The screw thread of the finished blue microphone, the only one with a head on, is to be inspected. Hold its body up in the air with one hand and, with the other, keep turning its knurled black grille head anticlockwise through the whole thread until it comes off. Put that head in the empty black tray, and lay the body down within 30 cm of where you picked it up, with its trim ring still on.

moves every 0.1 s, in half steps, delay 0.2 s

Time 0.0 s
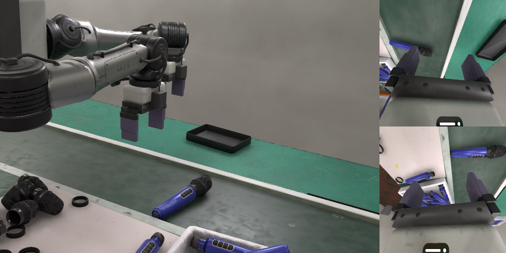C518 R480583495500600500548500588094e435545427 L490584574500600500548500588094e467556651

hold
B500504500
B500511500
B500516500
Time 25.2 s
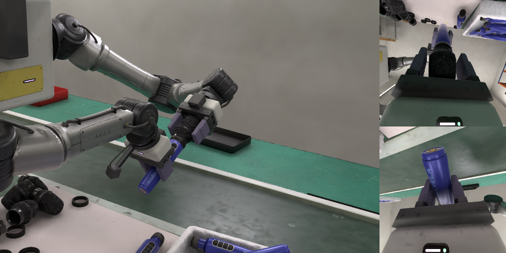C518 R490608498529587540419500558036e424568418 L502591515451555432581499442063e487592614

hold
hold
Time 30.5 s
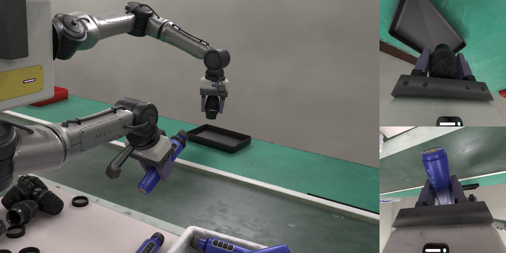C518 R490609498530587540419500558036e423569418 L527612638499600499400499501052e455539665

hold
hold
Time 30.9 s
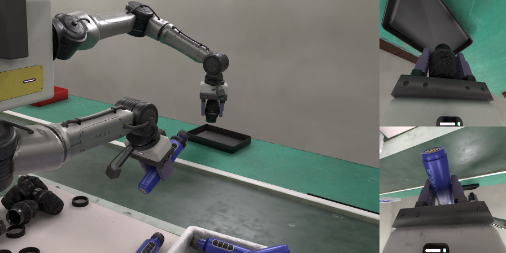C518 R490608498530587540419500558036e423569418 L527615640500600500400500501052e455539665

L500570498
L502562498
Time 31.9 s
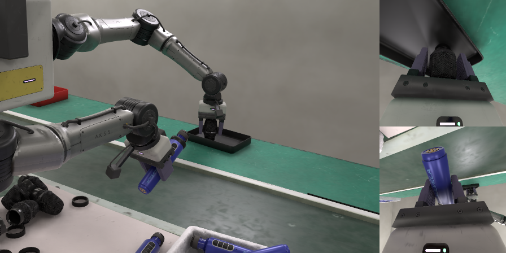C518 R490608498530587540419500558036e423569418 L527632640500600500400500501064e460545662

hold
hold
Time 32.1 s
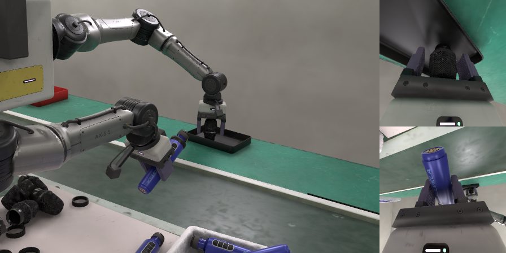C518 R490608498530587540419500558036e423569418 L527632640500600500400500501072e460545663

hold
R491508518495500505500 L500476500
R482516540489500508500 L498450498
R478524559484500513500 L496426499
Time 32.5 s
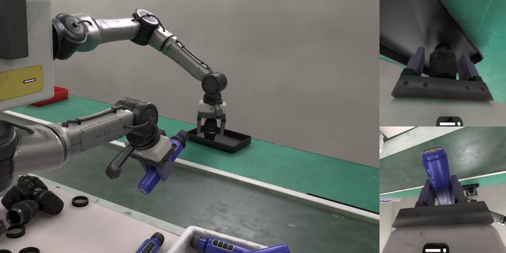C518 R489609499528587539419500558036e424568418 L527631640500600500400500501072e460544663

R473530566478500516500 L493412497e470472515
R469536568473500519500 L486404490e466472516
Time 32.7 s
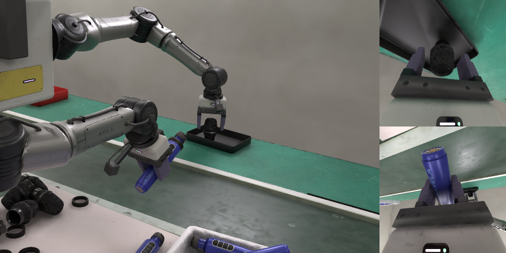C518 R487612505525591534419500559036e428568423 L527623640500600500400500501072e457541664

R467540569471500521500 L477404484500500500500e460470517
R467546569470500524500 L463412476
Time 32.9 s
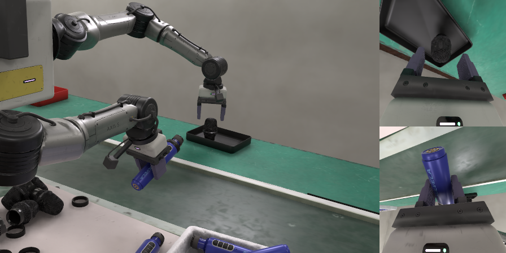C518 R484615512518595525419500559036e434568430 L525613639500600500400500501072e454538666

R469552566469500522500 L452422470
R470562560473500519500 L450442466
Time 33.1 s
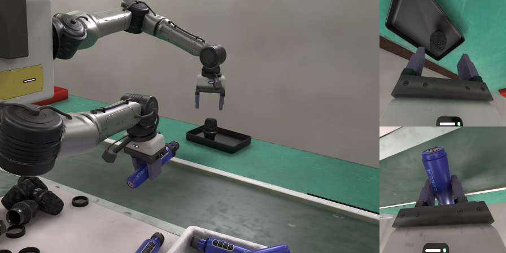C518 R480620519510598515419500559036e439568440 L522603636500600500400500501072e449535667

R473570553478500516500e523522587 L454464467
R480570540488500510500 L470484479
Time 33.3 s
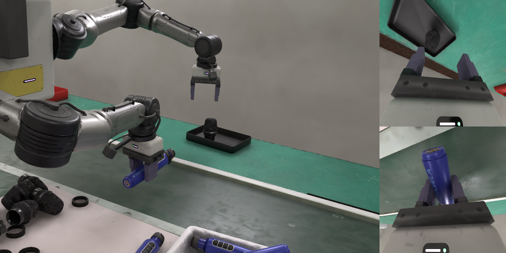C518 R478625525505600506419500559036e441568445 L518598634500600500400500501072e447533668

R490560526
R496546511500500500500
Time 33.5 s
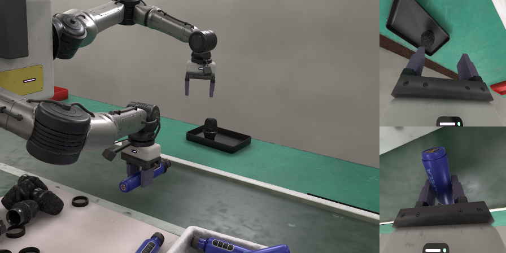C518 R475634531499600498419500559036e444572458 L513594630500600500400500501072e443530669

R499532504500500500524
R500518502
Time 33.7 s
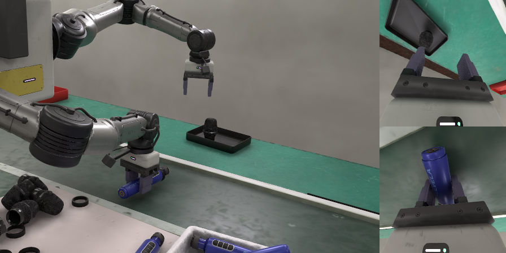C518 R474640532499600498419500559036e443575460 L513594630500600500400500501072e443530669

hold
L500500500
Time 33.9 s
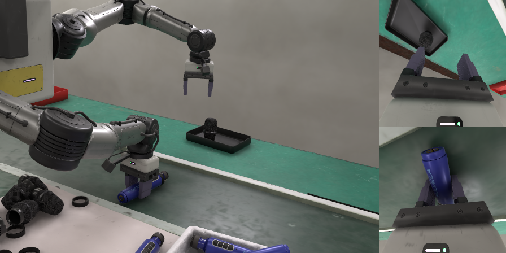C518 R474642532499600498419500559037e443577461 L513595630500600500400500501072e443530669

hold
hold
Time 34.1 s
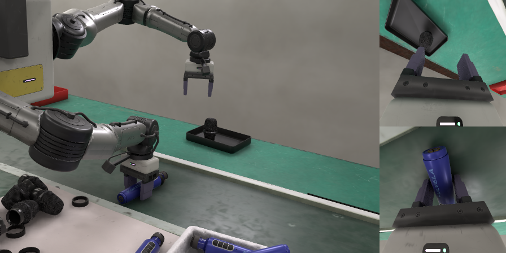C518 R474642532499600498419500559055e443577461 L513595630500600500400500501072e443530669

hold
hold
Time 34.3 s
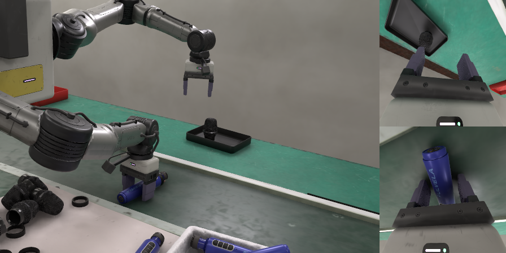C518 R474642532499600498419500559060e443577461 L513595630500600500400500501072e443530669

hold
hold
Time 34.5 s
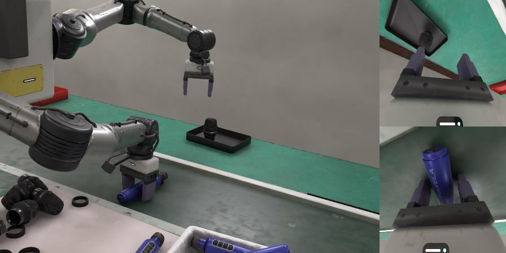C518 R474642532499600498419500559060e443577461 L513595630500600500400500501072e443530669

R500474498500500500512
R500446498
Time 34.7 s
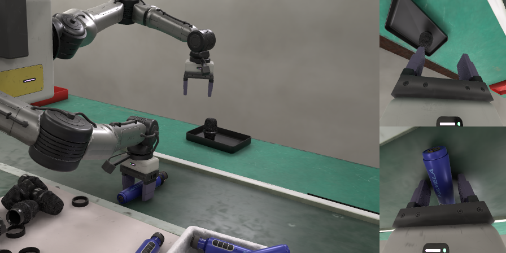C518 R474642532499600498419500559060e443577461 L513595630500600500400500501072e443530669

R502420500
R502406500
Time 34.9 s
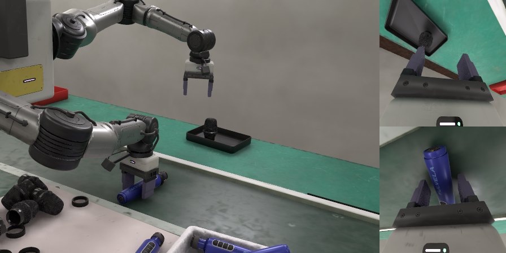C518 R474637532499600498419500559060e443574459 L513595630500600500400500501072e443530669

R500394500e514438489
R500394500
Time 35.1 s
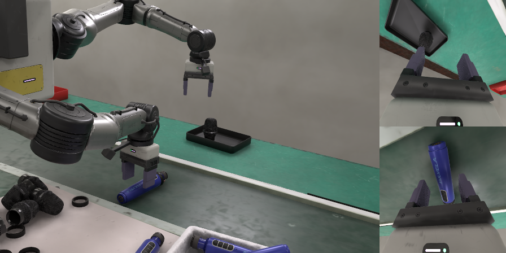C518 R474627532499600498419500559072e444569458 L513595630500600500400500501072e443530669

R500408500
R500428500
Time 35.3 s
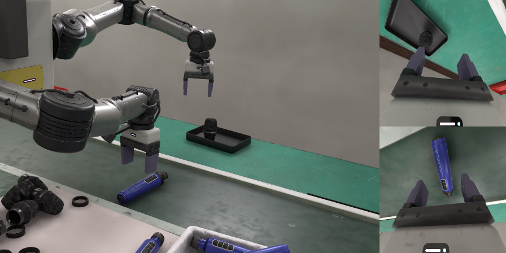C518 R474616532499600498419500559072e446562457 L513595630500600500400500501072e443530669

R500458500
hold
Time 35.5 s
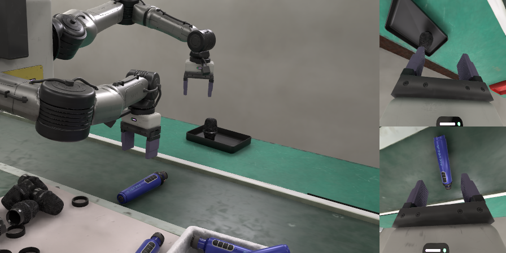C518 R474607532499600498419500559072e446558456 L513594630500600500400500501072e443530669

hold
hold
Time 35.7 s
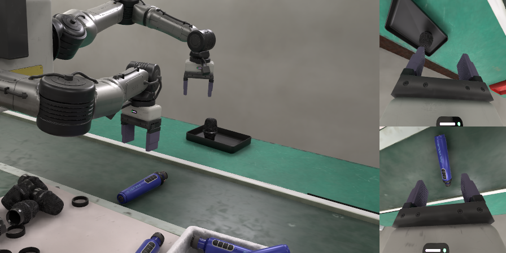C518 R474605532499600498419500559072e447557456 L513595630500600500400500501072e443530669

hold
hold
